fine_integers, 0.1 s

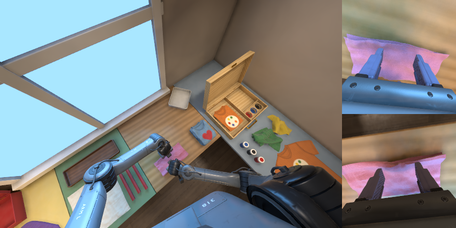R 192 -32 51, 4 1 -100, -28 96 0, 64. L 291 -25 57, -7 -2 -100, 28 -96 0, 64. Base. Head -25 67. Camera 213 -24 966, 36 -17 -92, -42 -91 0
19212,-3166,5066,-4376,30685,131,6441,29119,-2513,5713,30997,4389,-1127,6398,0,0,0,-4290,11621

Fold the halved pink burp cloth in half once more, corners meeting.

19646,-4583,5066,-4344,30543,109,6441,29141,-2534,5714,31002,4389,-1122,6398,4,-1,1,-4290,11621
